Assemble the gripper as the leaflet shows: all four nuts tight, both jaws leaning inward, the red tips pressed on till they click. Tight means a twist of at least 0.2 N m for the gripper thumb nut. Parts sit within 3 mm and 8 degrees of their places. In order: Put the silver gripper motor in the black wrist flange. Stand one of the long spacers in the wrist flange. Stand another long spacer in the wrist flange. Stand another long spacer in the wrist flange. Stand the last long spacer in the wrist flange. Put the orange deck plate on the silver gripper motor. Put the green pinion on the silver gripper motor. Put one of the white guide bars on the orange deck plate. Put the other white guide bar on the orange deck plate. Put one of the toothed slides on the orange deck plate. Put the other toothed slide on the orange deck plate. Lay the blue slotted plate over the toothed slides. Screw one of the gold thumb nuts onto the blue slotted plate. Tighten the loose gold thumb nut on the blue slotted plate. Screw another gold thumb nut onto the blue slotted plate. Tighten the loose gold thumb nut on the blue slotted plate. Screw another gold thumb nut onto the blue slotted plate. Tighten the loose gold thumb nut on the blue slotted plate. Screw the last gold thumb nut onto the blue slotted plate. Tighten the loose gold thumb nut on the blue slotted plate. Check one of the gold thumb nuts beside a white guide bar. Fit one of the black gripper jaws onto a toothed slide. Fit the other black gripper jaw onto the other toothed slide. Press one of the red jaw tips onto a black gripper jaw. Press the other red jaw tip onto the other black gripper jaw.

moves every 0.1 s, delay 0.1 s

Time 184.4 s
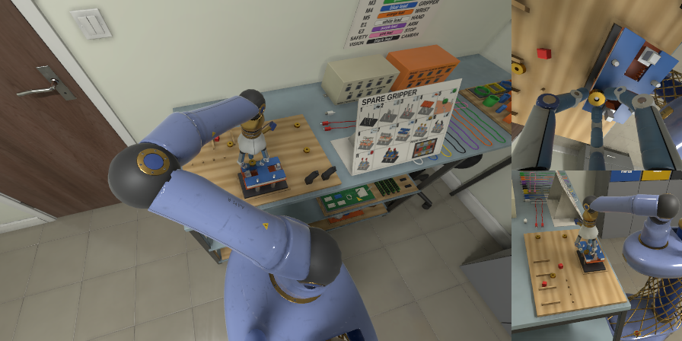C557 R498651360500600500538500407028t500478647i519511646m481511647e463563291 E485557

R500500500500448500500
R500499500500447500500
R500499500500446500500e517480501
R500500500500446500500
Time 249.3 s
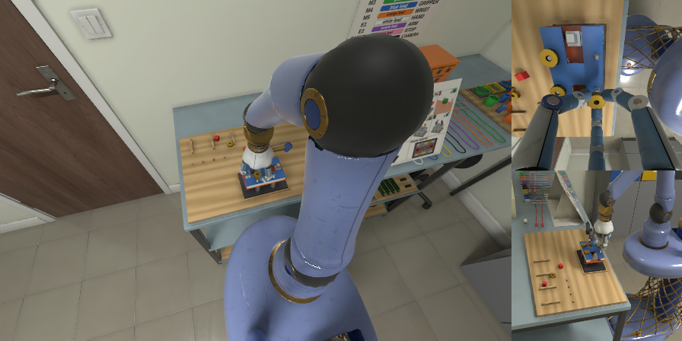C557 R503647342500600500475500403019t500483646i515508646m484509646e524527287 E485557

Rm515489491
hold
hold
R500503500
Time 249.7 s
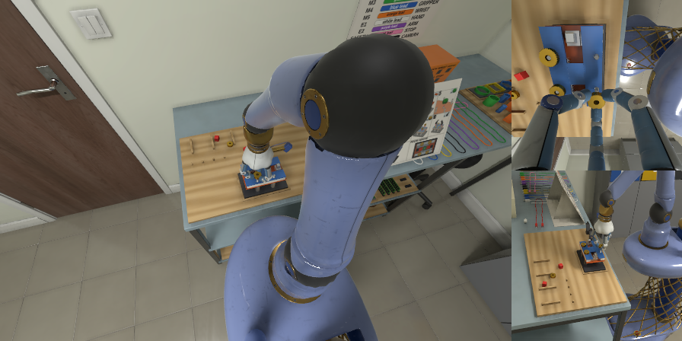C557 R503647342500600500475500403019t500482646i514508646m484509646e524527287 E485557

R501506499
R501508499500500499500
R501508500
R500507500
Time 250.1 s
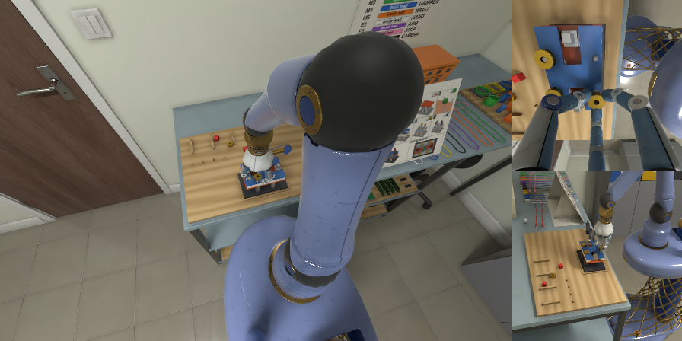C557 R503650342501600500475500403019t500482646i514508646m484509646e522528290 E485557

R500506500
R500505500
R500504500
R500503500
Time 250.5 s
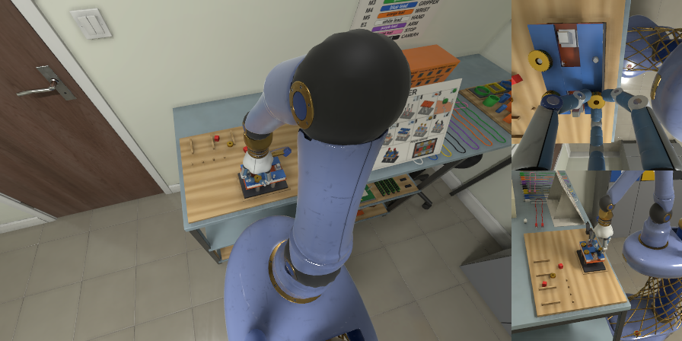C557 R503652342501600500475500403019t500482646i514508646m484509646e522528292 E485557

hold
Ri486490492m516490491
hold
R500500500500502500500i485490491m517490490
R500500500500513501500
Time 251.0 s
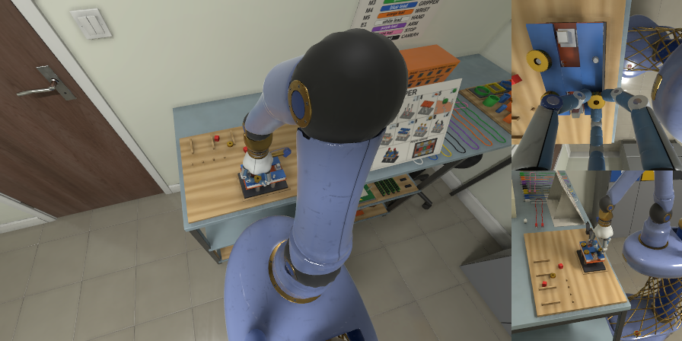C557 R503653342501600500474500403019t500482646i515508646m484509646e521528292 E485557

R500500500500527501500
R500500500500540500500
R499500500500550500500
R499500500500553500500t500514493i483491490m516488490
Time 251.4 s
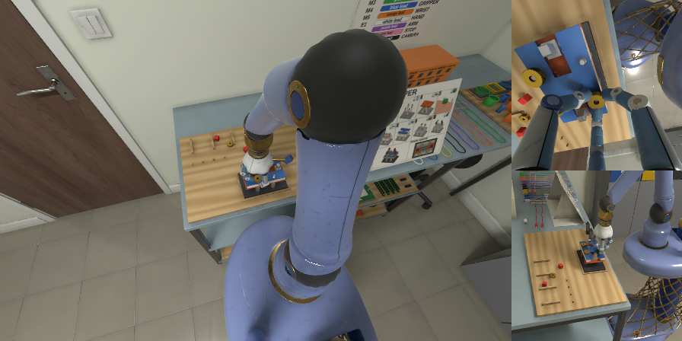C557 R503653342500600500433500426019t500482646i515507646m485509646e521528291 E485557

R500500500500553500500e493501499
R500500500500553500500
R500500500500554501500
R500500500500553501500
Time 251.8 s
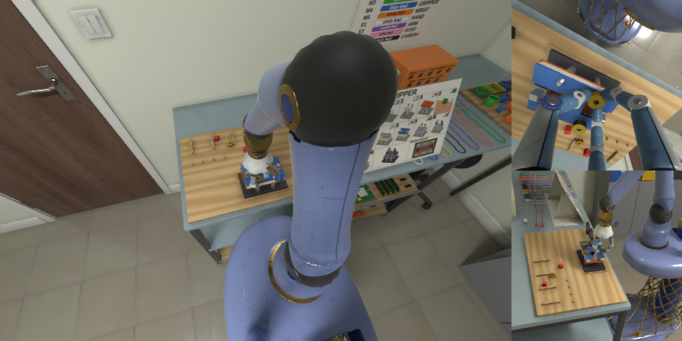C557 R503653342500600500400500498019t500482646i515507646m484509646e519528291 E485557

R500500500500554500500
R500500500499554500500
R500500500500555500500
R500500500500553500500
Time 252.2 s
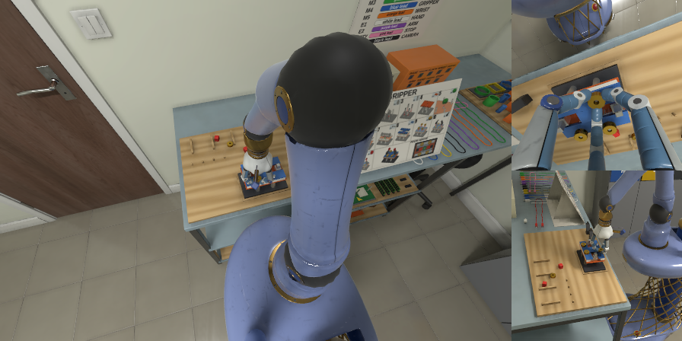C557 R503653342500600499430500572019t500482646i515507646m484509646e518529290 E485557

R500500500500554500500
R501500500500554500500i483492490m516487490
R501500499500554500500
R500500499500554500500e492501497
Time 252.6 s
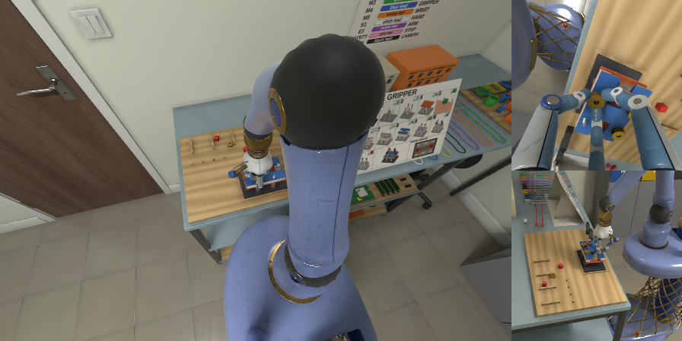C557 R503653342500600500505500600019t500482646i515508646m485509646e516529290 E485557

R500500499500554500500
R500500499500554500500
R501500499500554500500
R500500499500553500500
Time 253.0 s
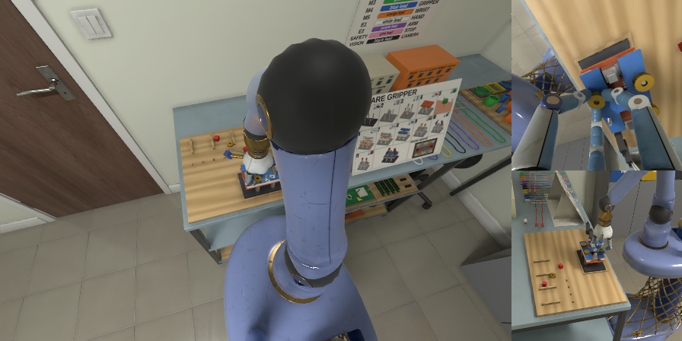C557 R503653342500600500577500564019t500483646i515508646m484509646e513529289 E485557

R500500499500553500500
R500500499500554500500
R500500499499554500500
R500500499499554500500e486503496
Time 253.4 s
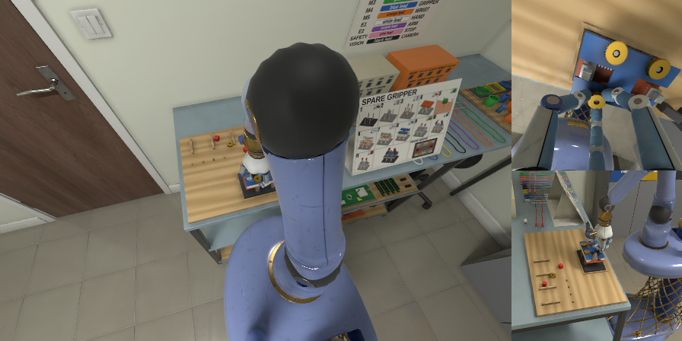C557 R503653342500600500599500488019t500483646i515508646m484509646e510530288 E485557

R500500499500554499500
R499500499500554499500
R499500499500552500500
R499500499500544500500
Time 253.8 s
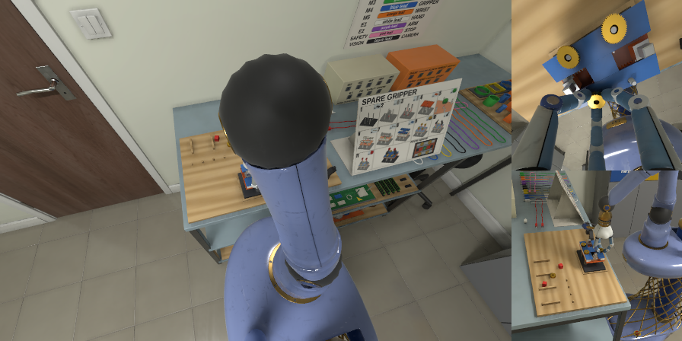C557 R503653342500600500559500419019t500483646i515508646m484509646e503531286 E485557

R499500499500534500500e482506495
R499500499500519500500
hold
hold
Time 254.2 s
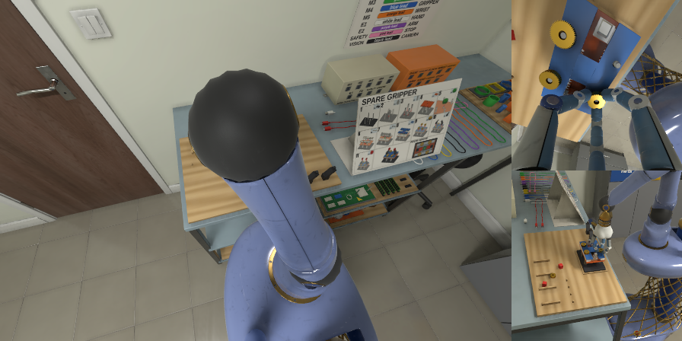C557 R503653342500600500521500402019t500482646i515508646m485509646e499533284 E485557

Rt500511495i487494493m511490493
Rt500504499i495498498m504497498
Rt500499500i501500500m499500500
Rt500499500i501501500m499501500
Rt500499500i501501500m498501500
Rt500498500i501501500m498501500
Rt500498499
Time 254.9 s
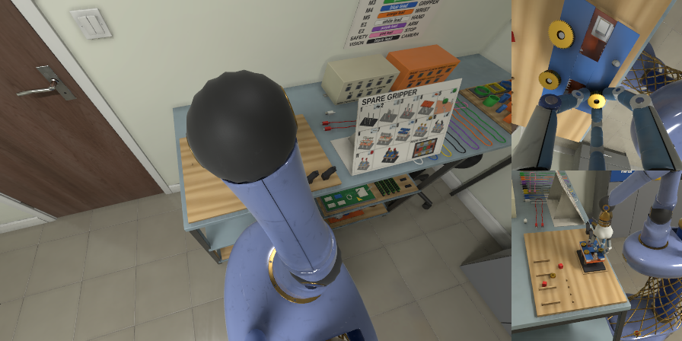C557 R503653342500600500521500402025t500479647i518509647m482510646e499533284 E485557

Ri501501499
R500500500500498500500
R501496500500486500500
R501493501500471500500i501501500m499500500
R501495501500458500500t500500501i501501501
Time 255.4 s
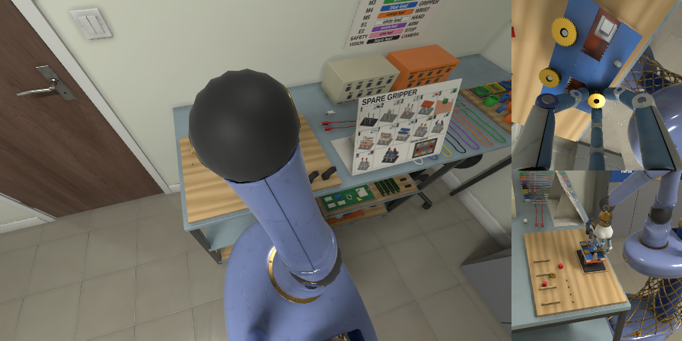C557 R503652342500600500536500407027t500478646i519510646m482511646e502531284 E485557

R500498500500449500500
R500499500500444500500m499501500
R500500500500444500500i500501500
R500500500500444500500t500499500
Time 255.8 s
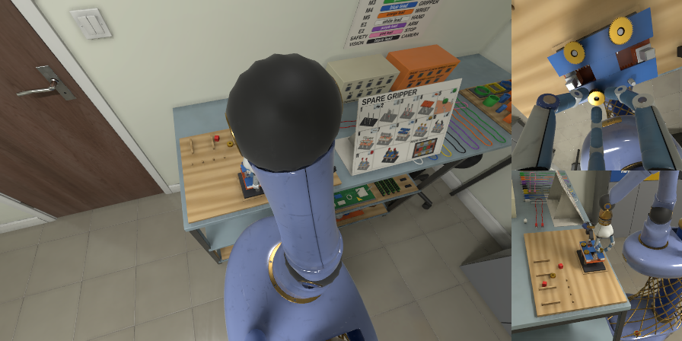C557 R503651342501600500591499458029t500478647i520511647m481511646e509529286 E485557

R500499500500443500500
R500499500500444501500
R500500500500443501500
R500500500500444500500
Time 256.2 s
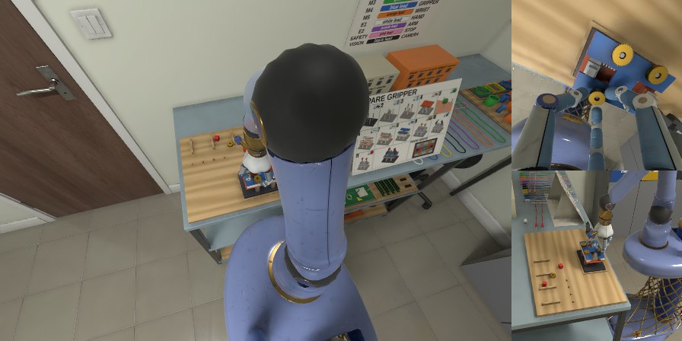C557 R503651342500600500590500543030t500477647i520512646m480512646e514528288 E485557

R500500500500445500500
R500500500500445500500
R500500500500443500500
R500500500500443500500
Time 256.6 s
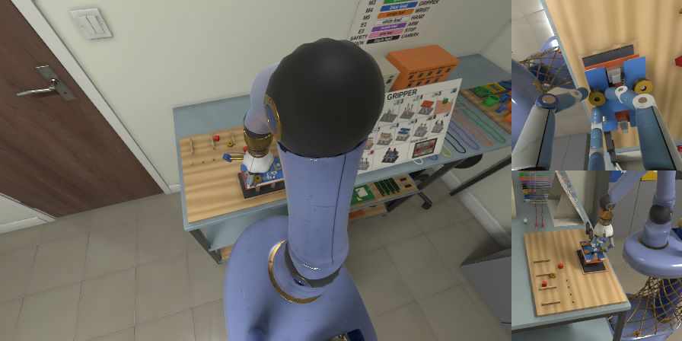C557 R503651342500600500527500596030t500477647i520512646m480512646e516528288 E485557

R500499500500444500500
R500499500500443500500
R500500500500445500500
R500500500500443500500
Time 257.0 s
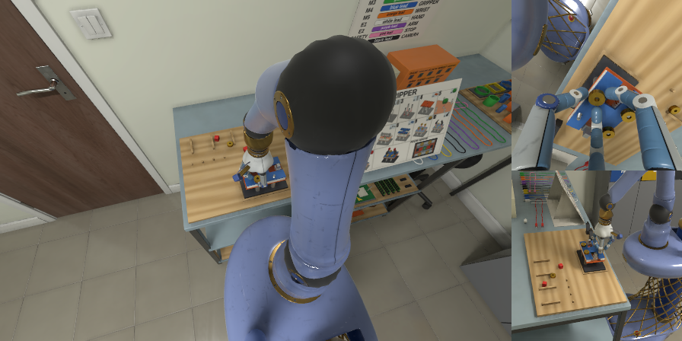C557 R503651342500600500445500583030t500477647i520512646m480512646e518528289 E485557

R500500500500443500500
R500500500500444500500
R500500500500445499500
R500500500500444499500
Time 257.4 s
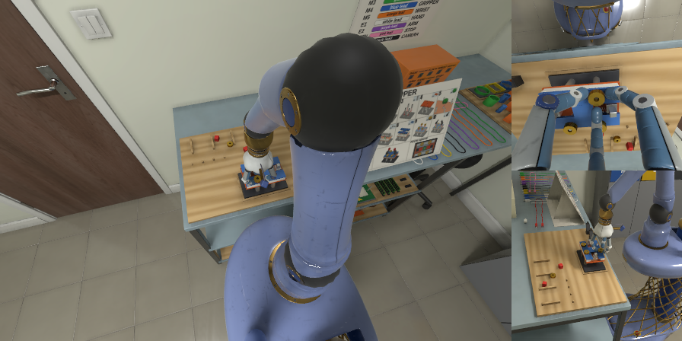C557 R503651342500600500401500512030t500477647i520512646m480512646e520528290 E485557

R500500500500443500500
R500500500500444500500
R500500500500446500500
R500502500500454500500
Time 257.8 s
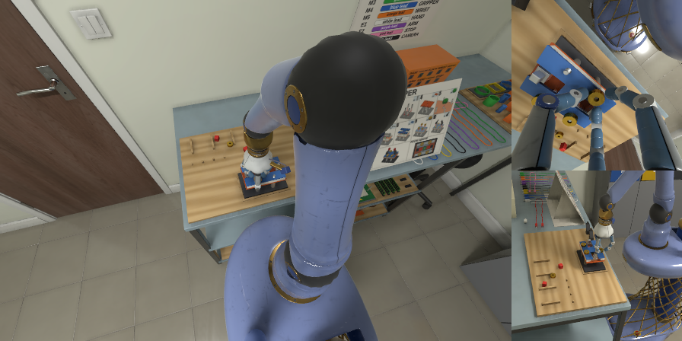C557 R503651342500600500425500433030t500477647i520512646m480512646e521528290 E485557

R500505500500463500500
R500504500500480500500
R501501500500493500500
hold
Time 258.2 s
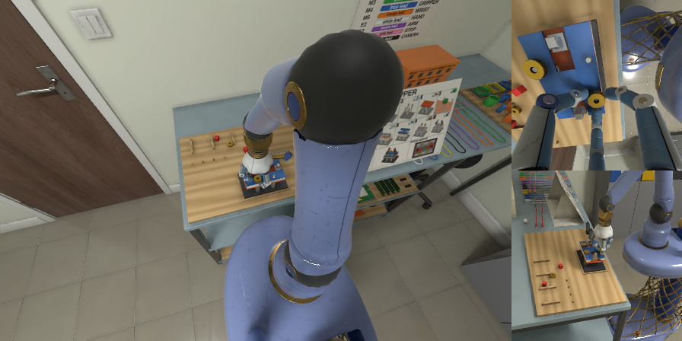C557 R503653342500600500462500408030t500477647i520512646m480512646e521528291 E485557

hold
Rt500503500i498499500m502499500
Rt500506500i496498500m504498500
Ri496498500
Rt500506500i496497500m504498500
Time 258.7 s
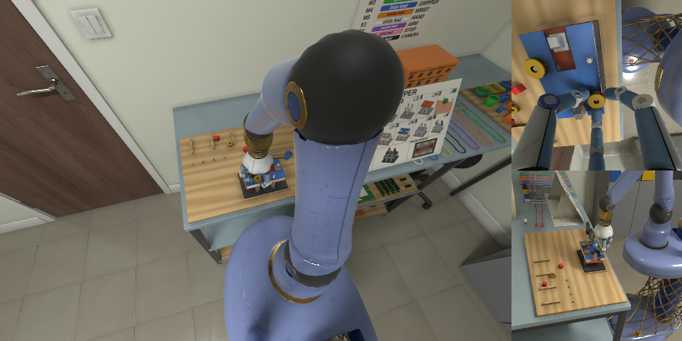C557 R503653342500600500462500407024t500481647i517510647m482510646e521528291 E485557

Rt500500499i496497500m500499500
Rt500504498i496498498m503498498
Rt500510495i490494494m510494494
Rt500512495i488493493m513493493
R500500500500502500500m512493494
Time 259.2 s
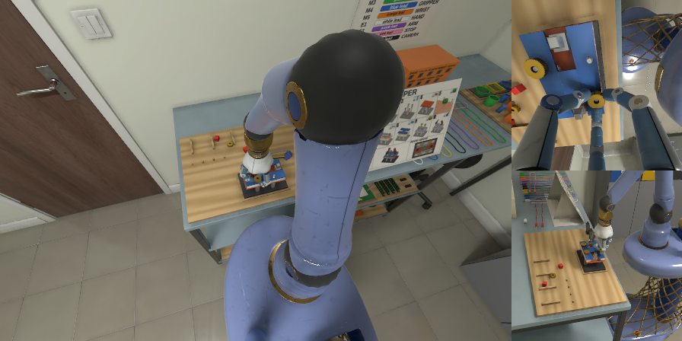C557 R503653342500600500462500408020t500482647i515509646m484509646e521528291 E485557

R499499500500514500500
R499499500500528500500
R500500500500541500500e494500498
R500500500500550500500t500512495i486493493m512492494
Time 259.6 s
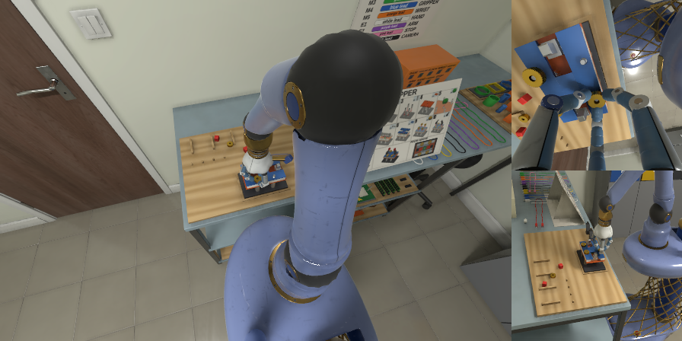C557 R503653342500600500436500423020t500482647i515509646m485510646e519528291 E485557

R500499500500554500500t500514494i485492492m514490493
R500499500500555500500t500515493i483491490m515490491
R499500500500555500500i483490490m516489491
R499500500500555500500
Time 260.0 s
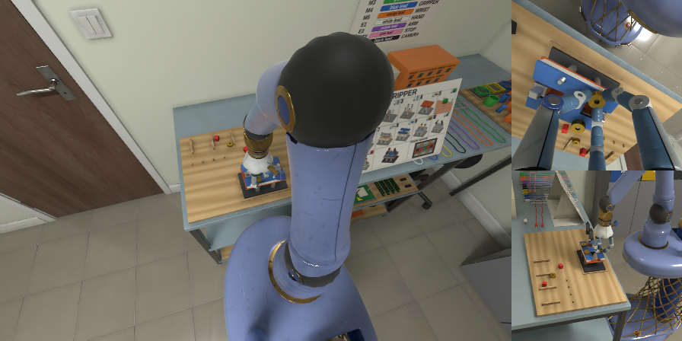C557 R503653342500600500400500494019t500483647i515509646m485510646e518528291 E485557

R500500500500555500500
R500500500500555500500
R500500500500555500500
R500500500500555500500
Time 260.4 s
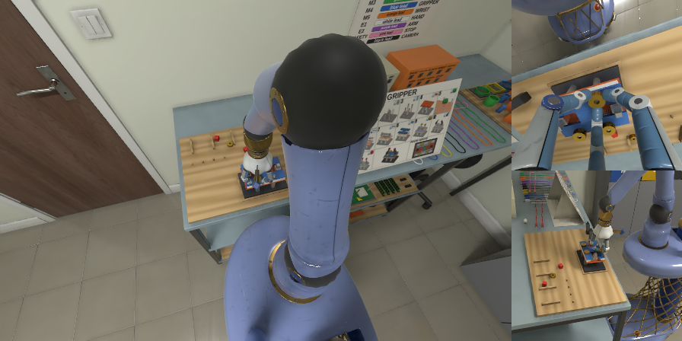C557 R503653342501600500428501570019t500483647i515509646m485509646e516529290 E485557

R500500500500555500500e493501497
R500500500500555500500
R500500500500555500500
R500500500500555500500
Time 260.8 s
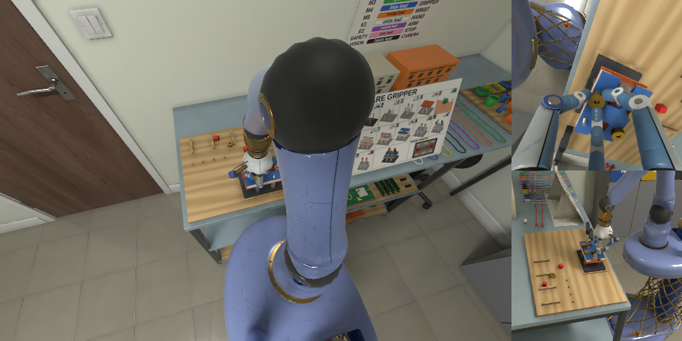C557 R503653342501600499504501600019t500483647i515509646m485509646e514529289 E485557

R500500500500555500500
R500500500500555500500
R500500500500555500500e490501496
R500500500500555500500
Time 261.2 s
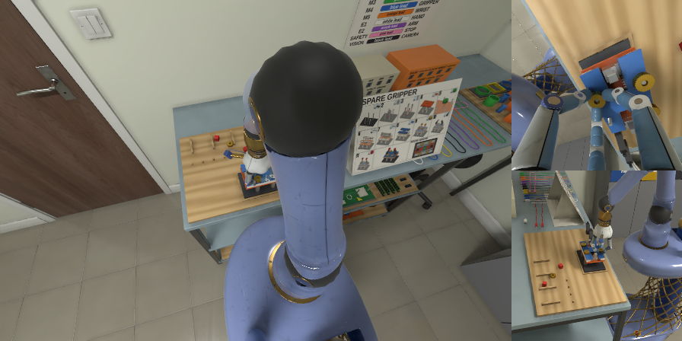C557 R503653342500600499577500564019t500483647i515509646m485509646e510529288 E485557

R500500499500554499500
R500500499500555499500
R500500499500555500500e484503494
R500500499500555500500
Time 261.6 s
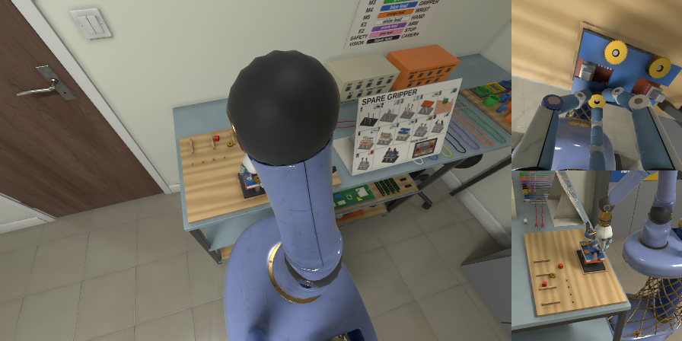C557 R503653342500600499599500485019t500483647i515509646m485510646e505531286 E485557

R500500499500554499500i482491490m514489491
R500500499500555499500
R500500499500555500500
R500500499500553500500
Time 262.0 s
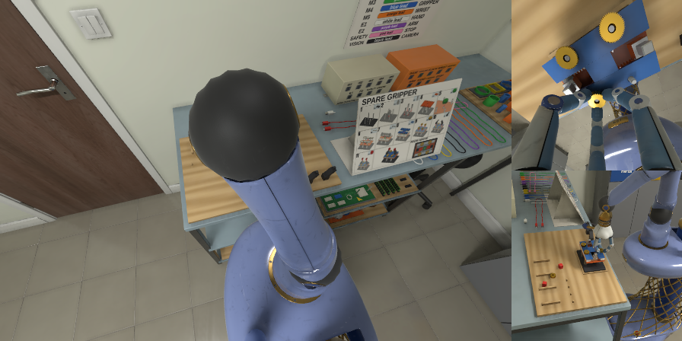C557 R503653342500600500555500417019t500483647i515509646m485509646e495534284 E485557

R500500499500545500500
R500500499499535500500e468517493
R500500499499520500500
R499500499500506499500
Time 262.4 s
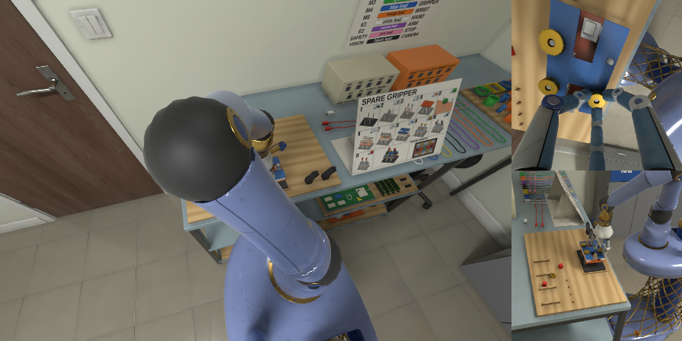C557 R503653342500600500497500400019t500483647i515509646m485509646e484540281 E485557

R500500500500501500500
hold
hold
Rt500511495i487493493m511492494
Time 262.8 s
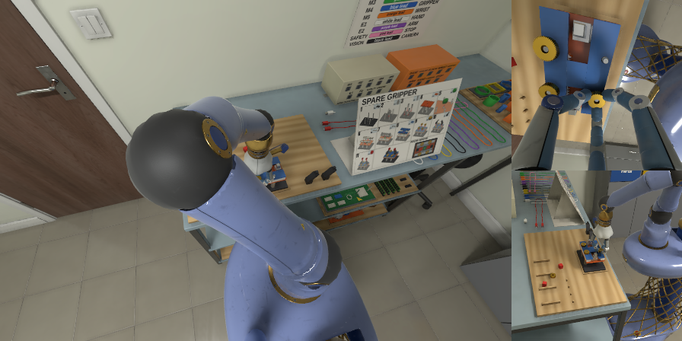C557 R503653342500600500495500400019t500483647i515509646m485509646e484540281 E485557

Rt500504498i495497498m504497498
Rt500499500i501500500m499500500
Rt500499500i501501500m499501500
Rt500499500i501501500m499501500
Rt500498500i501501500m498501500
Rt500497500i502501500
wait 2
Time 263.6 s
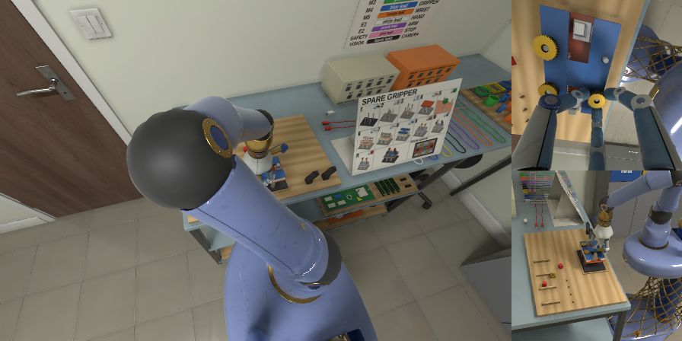C557 R503653342500600500495500400027t500478647i518511647m482511646e484540281 E485557

hold
R500499500500497500500m499500500
R500496500500486500500
R501494500500472500500
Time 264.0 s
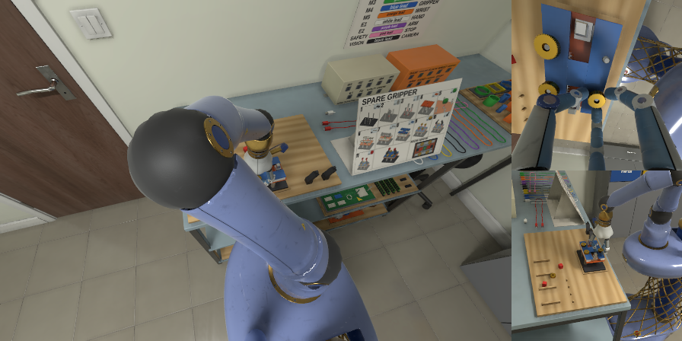C557 R503652342500600500504500400028t500477647i519511647m481511646e486539281 E485557

R501496500500458500500
R500499500500449500500
R500500500500446500500
R500500500500445500500
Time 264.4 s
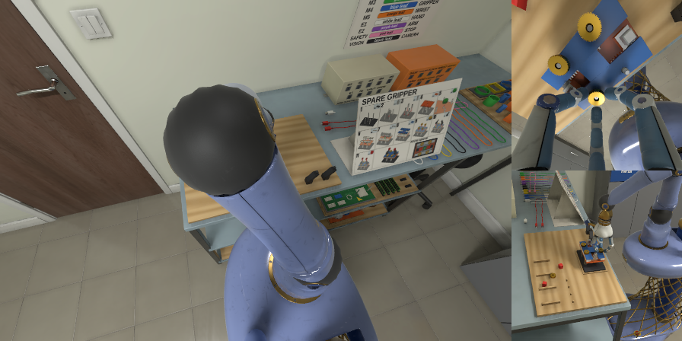C557 R503651342501600500569499428028t500477647i519511647m481511646e497533283 E485557

R500499500500445500500
R500499500500444500500
R500500500500445501500
R500500500500445501500
